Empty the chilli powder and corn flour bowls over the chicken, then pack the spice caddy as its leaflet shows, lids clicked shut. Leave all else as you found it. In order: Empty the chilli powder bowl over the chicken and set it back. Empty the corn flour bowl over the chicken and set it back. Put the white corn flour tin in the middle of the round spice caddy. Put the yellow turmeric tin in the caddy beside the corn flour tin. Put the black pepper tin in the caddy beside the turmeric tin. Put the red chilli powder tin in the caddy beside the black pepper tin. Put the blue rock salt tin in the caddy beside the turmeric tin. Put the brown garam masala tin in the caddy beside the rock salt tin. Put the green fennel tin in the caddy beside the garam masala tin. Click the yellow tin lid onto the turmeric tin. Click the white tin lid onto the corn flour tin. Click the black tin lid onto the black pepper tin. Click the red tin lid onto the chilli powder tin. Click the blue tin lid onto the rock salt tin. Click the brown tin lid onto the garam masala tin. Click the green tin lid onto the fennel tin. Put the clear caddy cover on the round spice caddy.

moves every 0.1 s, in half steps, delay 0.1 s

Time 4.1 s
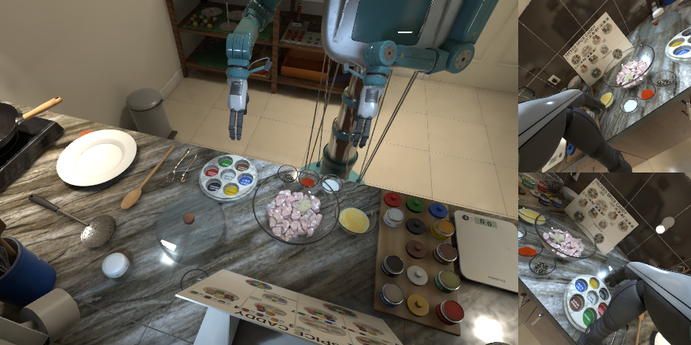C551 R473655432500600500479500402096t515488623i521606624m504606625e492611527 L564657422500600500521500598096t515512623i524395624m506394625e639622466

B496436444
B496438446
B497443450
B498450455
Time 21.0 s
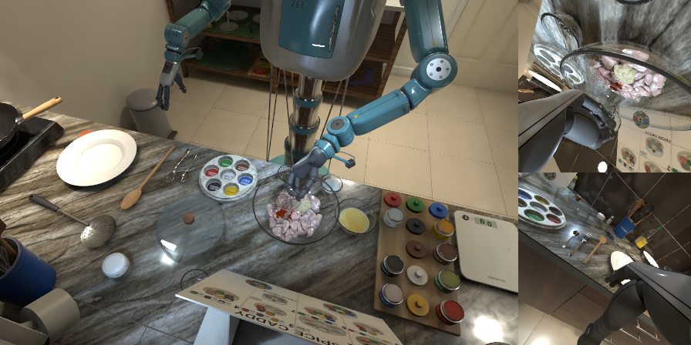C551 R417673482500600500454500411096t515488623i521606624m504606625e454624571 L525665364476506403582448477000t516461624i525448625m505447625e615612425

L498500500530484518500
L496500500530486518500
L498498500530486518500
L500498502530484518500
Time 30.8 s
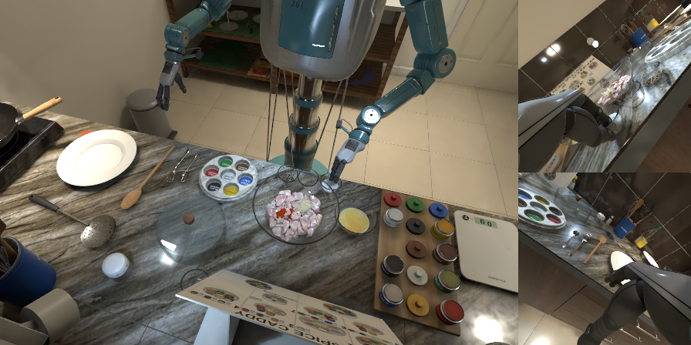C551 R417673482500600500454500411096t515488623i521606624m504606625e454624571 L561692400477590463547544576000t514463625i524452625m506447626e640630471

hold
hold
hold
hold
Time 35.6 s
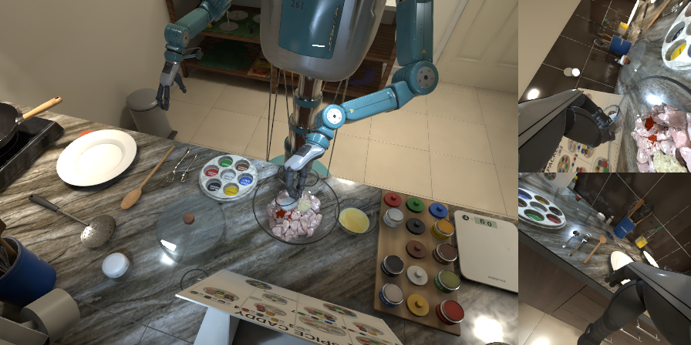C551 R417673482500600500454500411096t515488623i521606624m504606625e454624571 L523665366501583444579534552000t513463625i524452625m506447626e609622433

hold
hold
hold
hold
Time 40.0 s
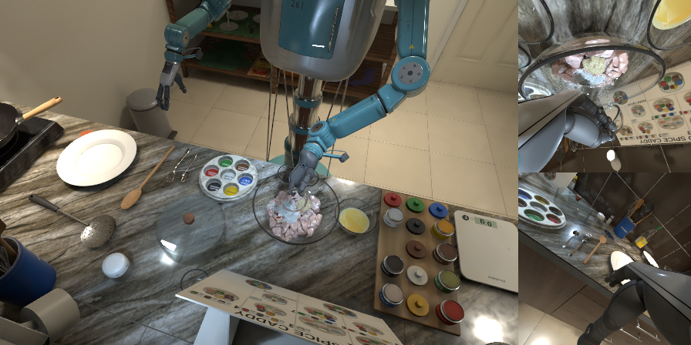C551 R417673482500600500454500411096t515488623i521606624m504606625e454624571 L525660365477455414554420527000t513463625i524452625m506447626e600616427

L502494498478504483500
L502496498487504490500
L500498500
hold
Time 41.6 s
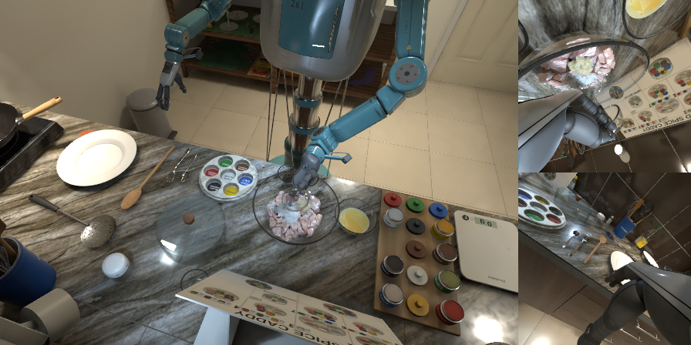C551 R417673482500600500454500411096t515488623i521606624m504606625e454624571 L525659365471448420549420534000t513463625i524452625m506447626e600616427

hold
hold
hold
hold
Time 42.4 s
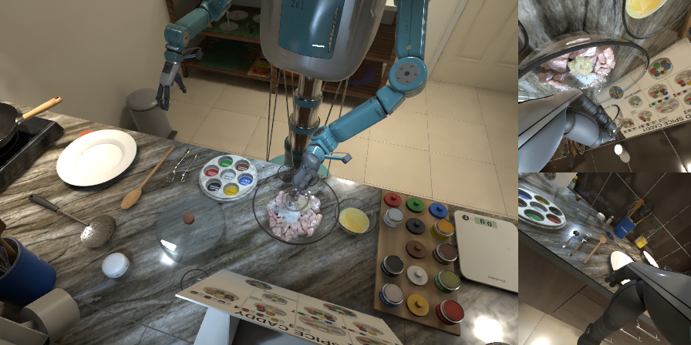C551 R417673482500600500454500411096t515488623i521606624m504606625e454624571 L525660365473450418550420532000t513463625i524452625m506447626e600616427

L498506502528494521500
L498506502529494524500
L498506502529492524500
L498506502532492522500
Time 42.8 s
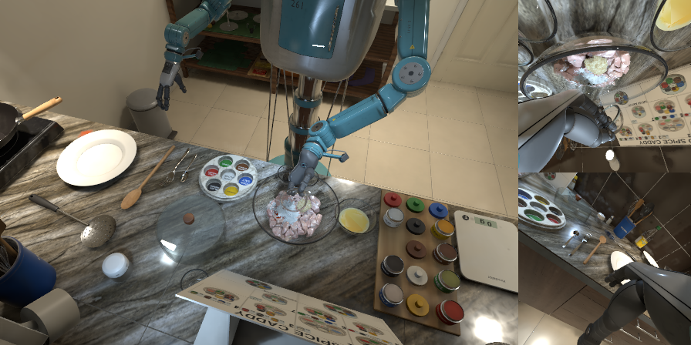C551 R417673482500600500454500411096t515488623i521606624m504606625e454624571 L525662365484465408562423519000t513463625i524452625m506447626e602616427

L498504502531492524500e507490493
L496504502529494524500
L498504500529494524500
L498504500531492524500
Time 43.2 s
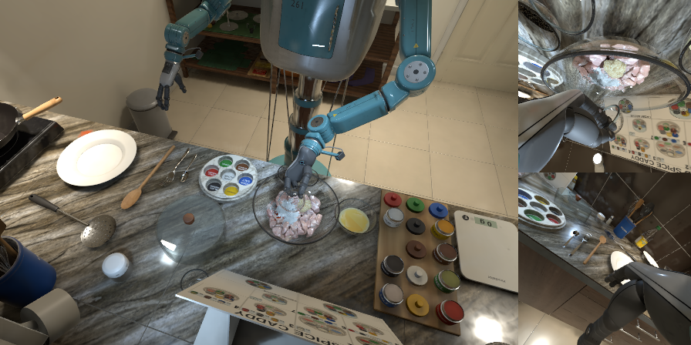C551 R417673482500600500454500411096t515488623i521606624m504606625e454624571 L525663365494485401573432506000t513463625i524452625m506447626e604614426

L498502500529490524500
L496502502525488525500
L498502502525486527500
L498502502525484527500
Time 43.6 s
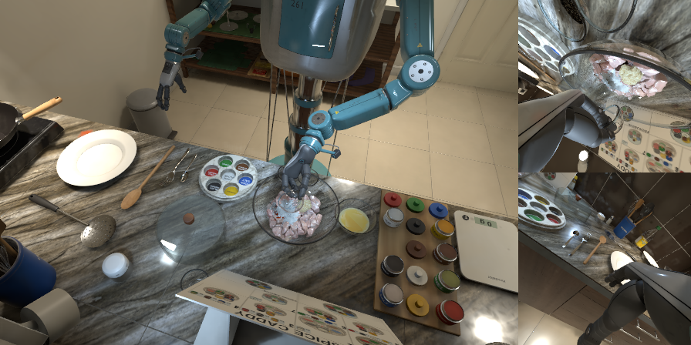C551 R417673482500600500454500411096t515488623i521606624m504606625e454624571 L525665365503505400585447500000t513463625i524452625m506447626e605614426

L498500500525484525500
L496498500525486525500
L496498500525486527500
L500500500525484527500
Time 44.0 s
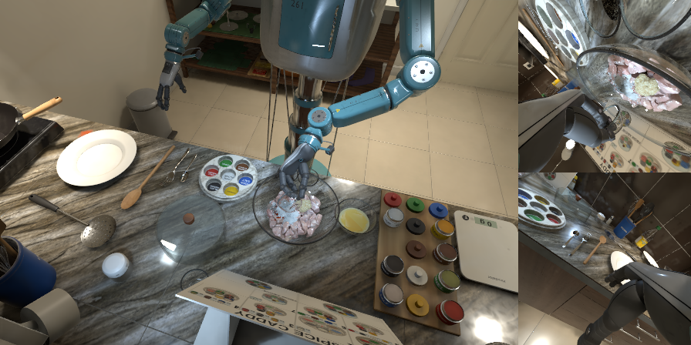C551 R417673482500600500454500411096t515488623i521606624m504606625e454624571 L525665365512524404593464502000t513463625i524452625m506447626e605615426

L502500500523484525500
L504498502523486525500e508496497
L511496511523484527500
L522494519521482529500
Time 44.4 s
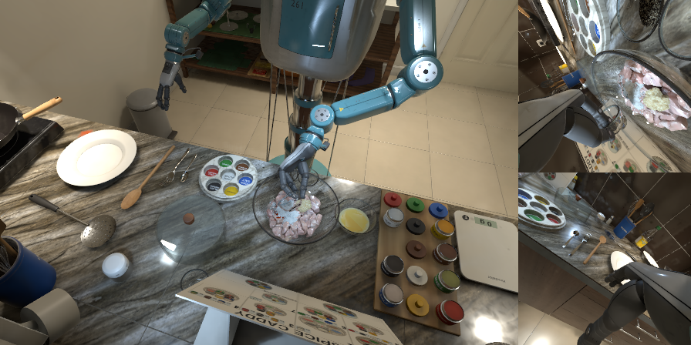C551 R417673482500600500454500411096t515488623i521606624m504606625e454624571 L526666366516543411598481508000t513463625i524452625m506447626e608615426

L527494525519480528500
L531494526519480526500
L531494526519480526500
L531494526519480526500
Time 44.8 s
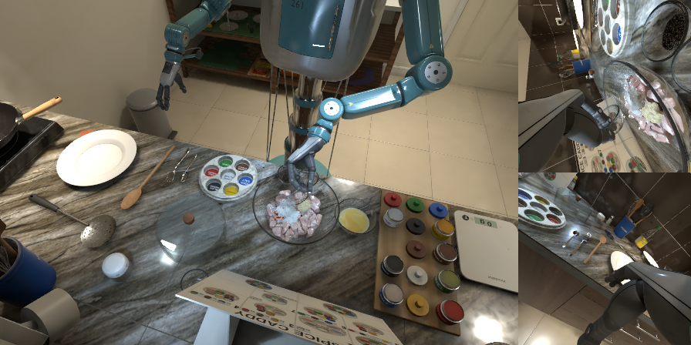C551 R417673482500600500454500411096t515488623i521606624m504606625e454624571 L532665372518559421598499521000t513463625i524452625m506447626e616617430

L531492526519480526500
L533492526519480526500
L533494526521480529500
L533494526521480529500
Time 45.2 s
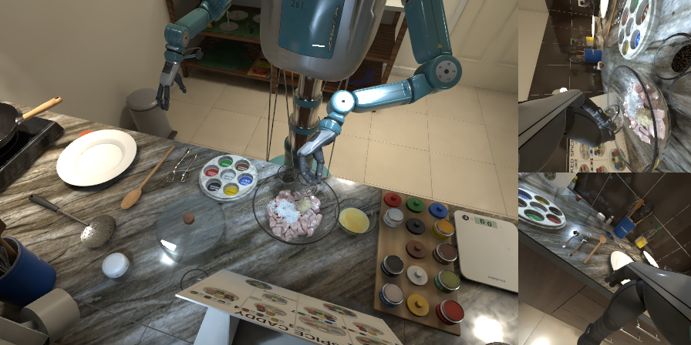C551 R417673482500600500454500411096t515488623i521606624m504606625e454624571 L539664378515573434592514536000t513463625i524452625m506447626e624618434

L533494526519480526500e538496517
L533494526519480526500e538496517
L533494526519480526500e538496519
L533496528519480526500
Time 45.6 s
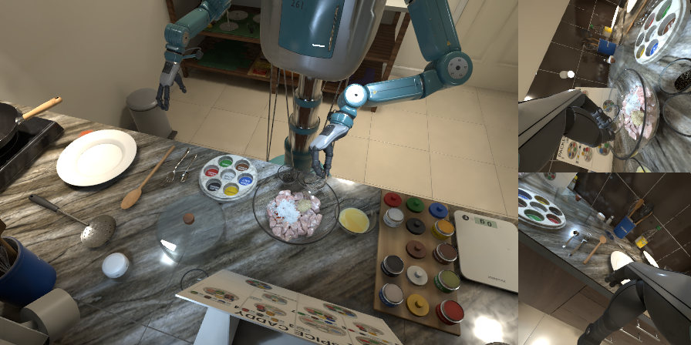C551 R417673482500600500454500411096t515488623i521606624m504606625e454624571 L546663384508584447581526552000t513463625i524452625m506447626e633617438

L533496526521480527500
L533496526521480527500
L535494526519480526500
L535496526519480526500
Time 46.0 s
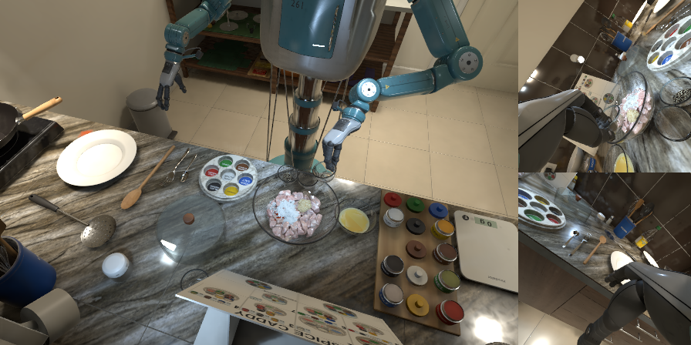C551 R417673482500600500454500411096t515488623i521606624m504606625e454624571 L552663391497592460567531567000t513463625i524452625m506447626e641616443

L533498526519480528500
L531502526519480526500
L532518532514486518500
L530536536507492511500
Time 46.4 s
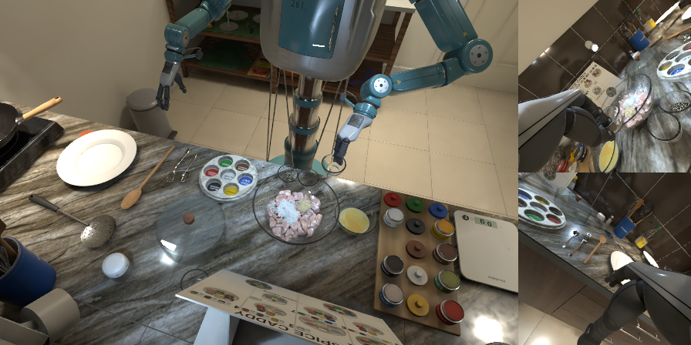C551 R417673482500600500454500411096t515488623i521606624m504606625e454624571 L559664397485594471551533579000t513463625i524452625m506447626e649614449

L523558527497496510500
L512574516489498509500e496534550
L505580509485500508500e484544550
L500576504487502507500
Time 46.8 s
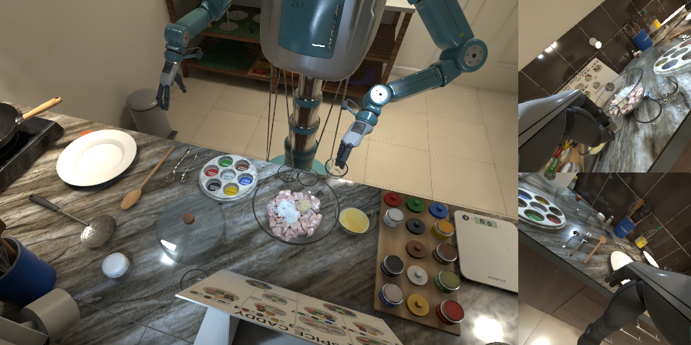C551 R417673482500600500454500411096t515488623i521606624m504606625e454624571 L562678401479591465548541578000t513463625i524452625m506447626e649620459

L498568502
L496558498496500502500
L496544498
L498530500
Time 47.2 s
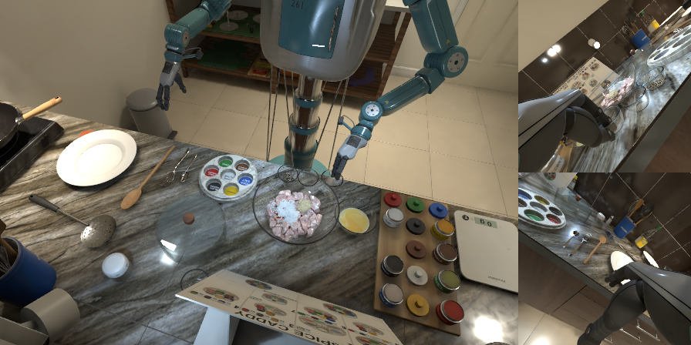C551 R417673482500600500454500411096t515488623i521606624m504606625e454624571 L561691400477590462547544576000t513463625i524452625m506447626e643627466

L498516500
hold
L500502500
hold
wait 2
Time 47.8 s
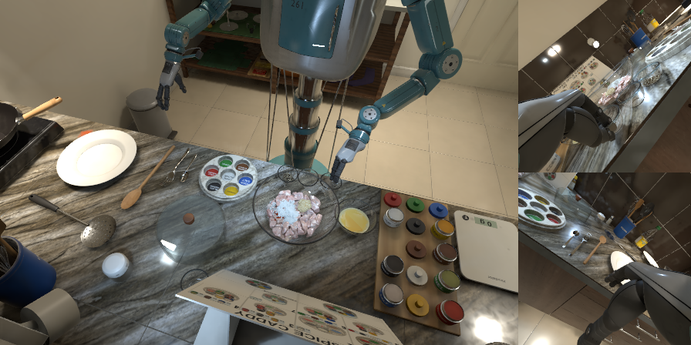C551 R417673482500600500454500411096t515488623i521606624m504606625e454624571 L561692400477590462547544576000t513463625i524452625m506447626e642628467

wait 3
Lt506465483i495514493m498516491
Lt504482492i498502498m499505495
Lt502501498i500489500m500493499
Lt501509500i501489500m500489500
Lt501511500i501486500m500489500
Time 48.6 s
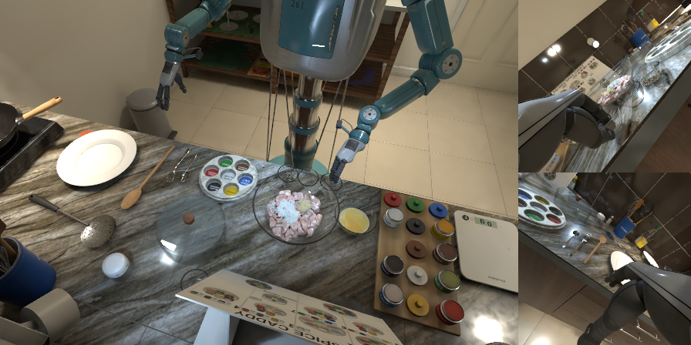C551 R417673482500600500454500411096t515488623i521606624m504606625e454624571 L561693401477590462547544576006t515463623i524444625m507441625e642628467

hold
Lt500503500i500495500m499498500
hold
L500498500
hold
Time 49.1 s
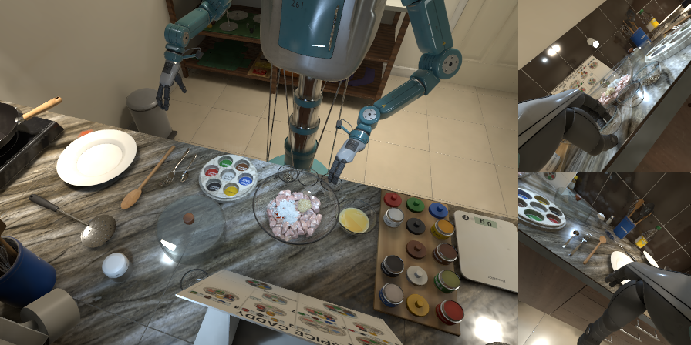C551 R417673482500600500454500411096t515488623i521606624m504606625e454624571 L561692400477590462547544576021t515471624i524435625m506435625e642628467

hold
hold
L503484506502500500500
L509466513
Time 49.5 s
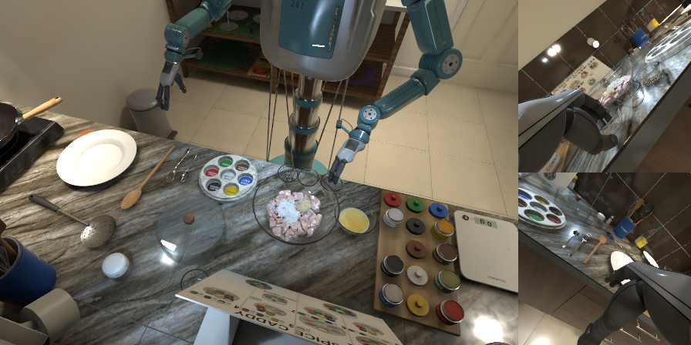C551 R417673482500600500454500411096t515488623i521606624m504606625e454624571 L561691401477590463547544577021t515471624i524435625m506435625e643628466

L510444515500500500500
L508428515e539462480
L505422509e536458472
L502426504
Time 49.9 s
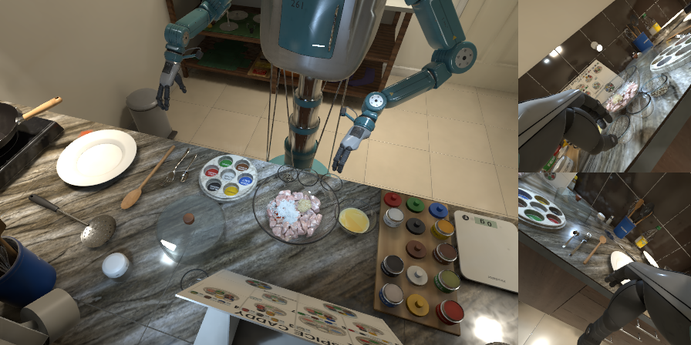C551 R417673482500600500454500411096t515488623i521606624m504606625e454624571 L563677404477590463547544577021t515471624i524435625m506435625e651620463

L500440500
L500458500
L500478500
hold
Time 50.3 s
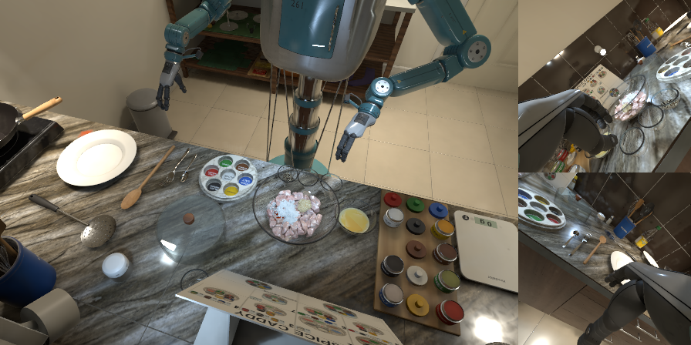C551 R417673482500600500454500411096t515488623i521606624m504606625e454624571 L563668404477590463547544577021t515471624i524435625m506435625e654616460

hold
hold
B502501496
B507504485
B514507470
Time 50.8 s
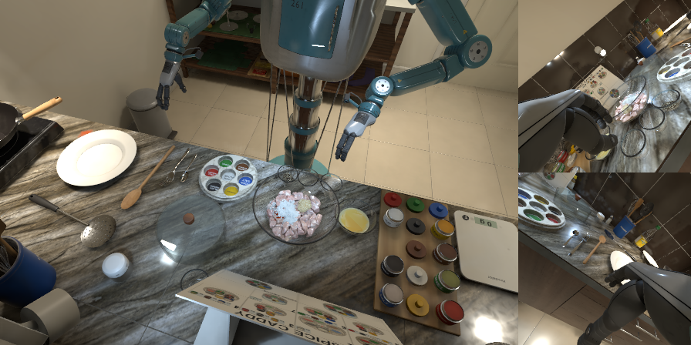C551 R417673483500600500452500412096t515488623i521606624m504606625e455624571 L561667403476590463548544576021t515471624i524435625m506435625e653616456

L498502496 B522509455
B528511443
B531512435
B532513432
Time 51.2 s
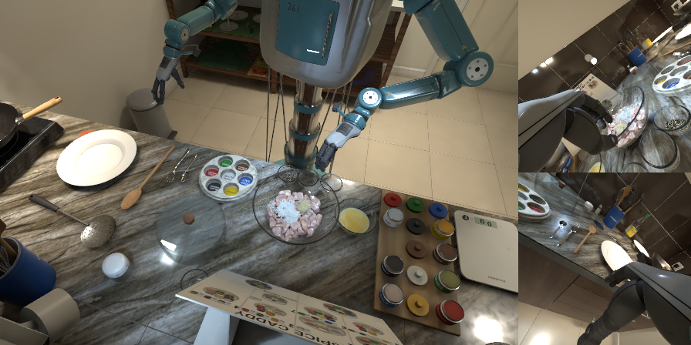C551 R411673493500600500438500421096t515488623i521606624m504606625e464624574 L539668390471590467560544567021t515471624i524435625m506435625e639616428

B532513433
B529512438
B525510447
B519508460
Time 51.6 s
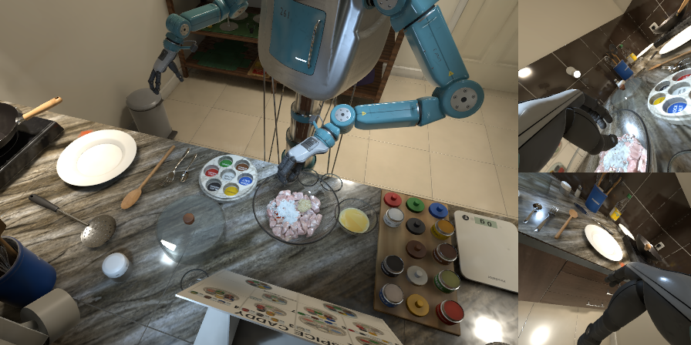C551 R407673506500600500424500435096t515488623i521606624m504606625e474624576 L513668380465590474572544554021t515471624i524435625m506435625e618616399

B512505474
B505502489
hold
hold
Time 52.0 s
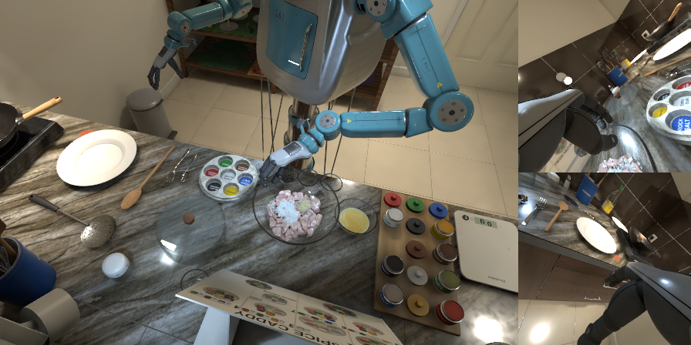C551 R406673510500600500421500438096t515488623i521606624m504606625e476624576 L506668379464590475574544550021t515471624i524435625m506435625e612616393

hold
hold
hold
hold
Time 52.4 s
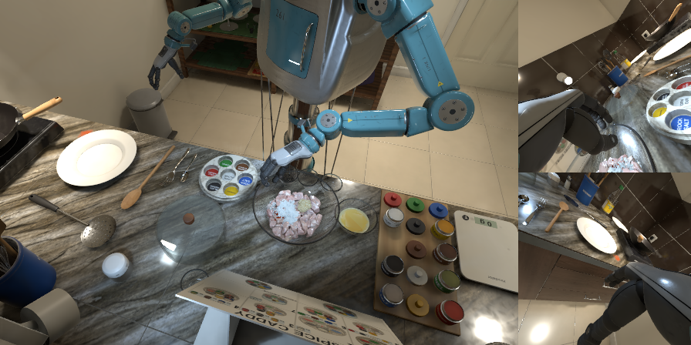C551 R406673510500600500421500438096t515488623i521606624m504606625e476624576 L507668379464590475574544550021t515471624i524435625m506435625e612616393

hold
L516500484502488500500t500506500i500494500m500494500
L532502466506478501500t500512500i500488500m500488500
L544502455508470501500t500517500i500484500m500483500
L548502453510464501500t500515500i500486500m500486500
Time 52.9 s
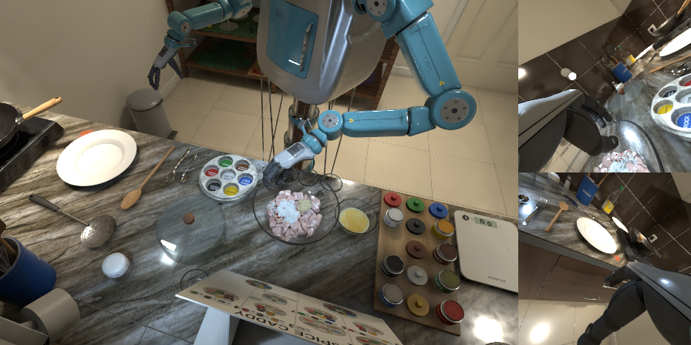C551 R406673510500600500421500438096t515488623i521606624m504606625e476624576 L511668375466590474569543559036t515478624i524427625m506427625e615614394

L552500456510462501500m500491500
L551500460508462499500e514490502
L551502462508462499500
L551502464510462501500
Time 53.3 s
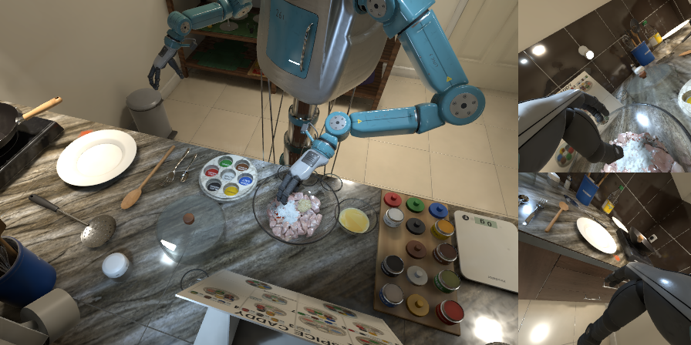C551 R406673510500600500421500438096t515488623i521606624m504606625e476624576 L522668366473592472549538578059t515490624i524416625m506416625e618612395

L552502470510464501500
L552502472508464499500
L551502476508462499500
L551502478510462499500
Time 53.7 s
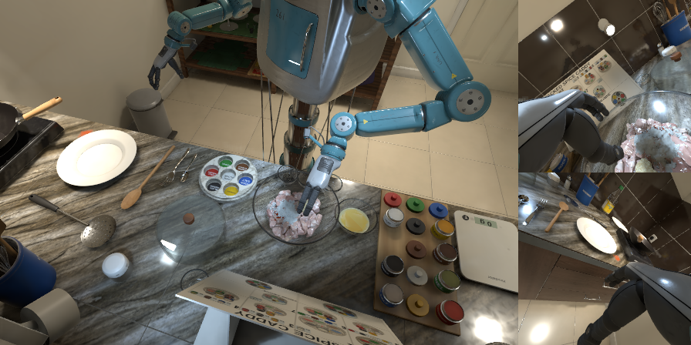C551 R406673510500600500421500438096t515488623i521606624m504606625e476624576 L533669359480594473526532591060t515491624i524416625m506416625e621612397

L551500480510462501500e507498505
L552500482510462501500
L554502484508462499500
L554502488508462499500
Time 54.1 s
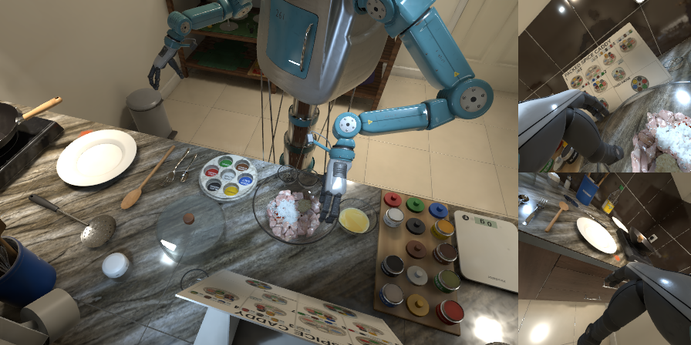C551 R406673510500600500421500438096t515488623i521606624m504606625e476624576 L545669355486596475500525597060t515491624i524416625m506416625e623612398

L554502490510464499500
L555502492510464501500
L555502494508462501500e507500511
L555502496508462499500
